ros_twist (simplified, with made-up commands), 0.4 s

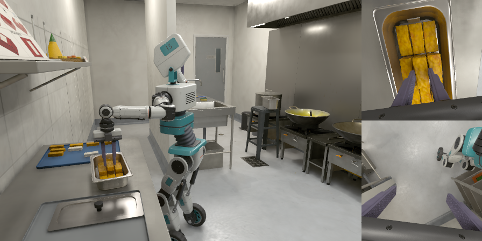R 233 -451 423, 0 0 -100, 0 100 0, 128. L 72 703 77, 0 0 -100, -69 -72 -1, 33. Base. Camera -719 1567 555, 41 -88 -23, -91 -42 -1

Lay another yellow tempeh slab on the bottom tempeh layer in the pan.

right_twist: {linear: {x: 0.000, y: 0.000, z: 0.000}, angular: {x: 0.00, y: 0.00, z: 0.00}}
right_gripper: {position: 0.128}
left_twist: {linear: {x: -0.001, y: 0.000, z: -0.023}, angular: {x: 0.00, y: 0.00, z: 0.00}}
left_gripper: {position: 0.037}
cmd_vel: {linear: {x: 0.000, y: 0.000}, angular: {z: 0.000}}
